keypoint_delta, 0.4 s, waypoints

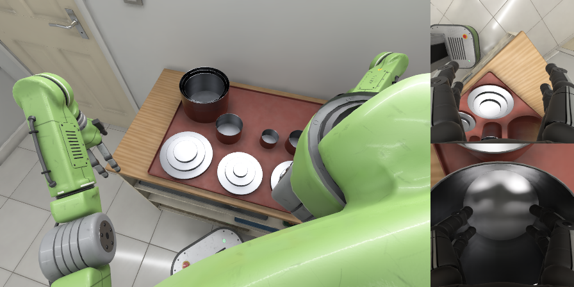R 542 680 525, 0 100 0, -93 0 36, 86, tips 18 -52 147, 18 50 148, -18 48 147, -18 -53 147. L -348 559 289, 0 100 0, -50 0 87, 126, tips 18 74 147, 18 -74 147, -18 -74 147, -18 74 147. Base. Head -30 60. Camera 740, 0 87 50, 100 0 0

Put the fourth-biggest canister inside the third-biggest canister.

R475416504525499491476499510t500486495i500512497m500511497r500498500 L499500500501500499501500499 B500500500
